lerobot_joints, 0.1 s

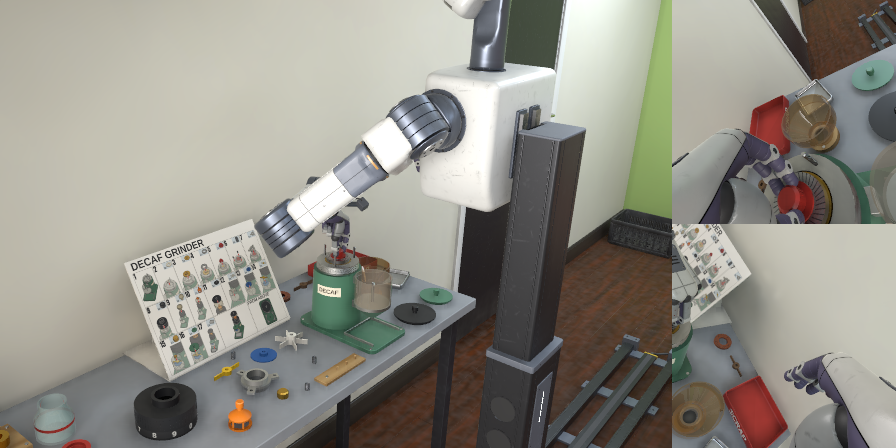R joints 5 53 2 126 62 -79 0, 451 -299 396, 0 0 -100, 87 50 0, 96, tips 15 -12 123, 21 106 124, 4 106 125, -13 107 122, -28 104 102. L joints 43 27 -74 99 50 -53 -4, 450 -25 220, 0 1 -100, -35 94 1, 19, tips 15 -29 125, 24 -63 125, 6 -63 125, -10 -41 58, -21 -40 52. Torso joints 921. Base. Camera -642 1353 961, 58 -73 -36, -77 -63 3
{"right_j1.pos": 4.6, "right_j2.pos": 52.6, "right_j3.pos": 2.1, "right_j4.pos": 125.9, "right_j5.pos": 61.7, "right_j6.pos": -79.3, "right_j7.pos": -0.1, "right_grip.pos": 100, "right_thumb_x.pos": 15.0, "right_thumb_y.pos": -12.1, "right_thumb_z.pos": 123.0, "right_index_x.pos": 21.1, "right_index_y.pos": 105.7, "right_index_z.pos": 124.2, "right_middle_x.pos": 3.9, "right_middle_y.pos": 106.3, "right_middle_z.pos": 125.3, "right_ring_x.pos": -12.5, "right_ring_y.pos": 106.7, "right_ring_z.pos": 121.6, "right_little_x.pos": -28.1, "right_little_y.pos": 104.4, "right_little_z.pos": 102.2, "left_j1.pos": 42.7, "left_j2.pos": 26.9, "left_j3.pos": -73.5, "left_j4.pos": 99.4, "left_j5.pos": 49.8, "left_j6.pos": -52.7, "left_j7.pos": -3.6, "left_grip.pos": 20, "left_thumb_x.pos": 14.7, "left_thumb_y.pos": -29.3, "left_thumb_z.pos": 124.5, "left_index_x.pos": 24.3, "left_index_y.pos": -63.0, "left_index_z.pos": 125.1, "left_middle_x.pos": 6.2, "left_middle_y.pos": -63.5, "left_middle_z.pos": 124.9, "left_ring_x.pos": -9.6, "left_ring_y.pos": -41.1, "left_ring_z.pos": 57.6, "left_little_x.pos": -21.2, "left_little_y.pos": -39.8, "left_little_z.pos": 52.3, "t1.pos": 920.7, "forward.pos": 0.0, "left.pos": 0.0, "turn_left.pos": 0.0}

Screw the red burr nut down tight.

{"right_j1.pos": 4.5, "right_j2.pos": 52.7, "right_j3.pos": 2.2, "right_j4.pos": 125.8, "right_j5.pos": 61.8, "right_j6.pos": -79.2, "right_j7.pos": -0.2, "right_grip.pos": 100, "right_thumb_x.pos": 14.9, "right_thumb_y.pos": -12.0, "right_thumb_z.pos": 123.1, "right_index_x.pos": 21.1, "right_index_y.pos": 105.6, "right_index_z.pos": 124.2, "right_middle_x.pos": 3.9, "right_middle_y.pos": 106.3, "right_middle_z.pos": 125.3, "right_ring_x.pos": -12.6, "right_ring_y.pos": 106.7, "right_ring_z.pos": 121.6, "right_little_x.pos": -28.1, "right_little_y.pos": 104.4, "right_little_z.pos": 102.2, "left_j1.pos": 50.0, "left_j2.pos": 24.9, "left_j3.pos": -77.8, "left_j4.pos": 90.2, "left_j5.pos": 76.7, "left_j6.pos": -53.8, "left_j7.pos": -40.2, "left_grip.pos": 4, "left_thumb_x.pos": 16.4, "left_thumb_y.pos": -47.5, "left_thumb_z.pos": 119.2, "left_index_x.pos": 22.9, "left_index_y.pos": -56.5, "left_index_z.pos": 122.5, "left_middle_x.pos": 5.8, "left_middle_y.pos": -56.2, "left_middle_z.pos": 121.8, "left_ring_x.pos": -9.7, "left_ring_y.pos": -41.5, "left_ring_z.pos": 56.6, "left_little_x.pos": -21.0, "left_little_y.pos": -40.3, "left_little_z.pos": 51.9, "t1.pos": 920.7, "forward.pos": 0.0, "left.pos": 0.1, "turn_left.pos": 0.0}
